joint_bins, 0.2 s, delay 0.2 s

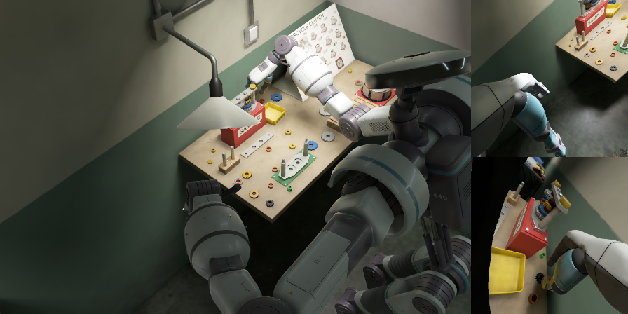R joints 65 12 4 72 45 -92 -73, 879 -268 92, 22 0 -98, 35 93 7, 14, tips 21 34 153, 23 82 155, 9 55 93. L joints 69 105 -53 134 84 -58 26, 443 450 234, -25 5 -97, -95 17 25, 119, tips 22 14 152, 30 -130 154, 6 -130 154. Torso joints 477. Base. Camera -227 933 1428, 50 -47 -73, -73 -68 -6

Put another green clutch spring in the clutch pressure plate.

134 129 115 112 144 138 119 32 128 128 128 128 128 128 128 128 128 128 128 128 128 128 128 128 255 128 128 128 128 128 128 128 128 128 128 128 128 128
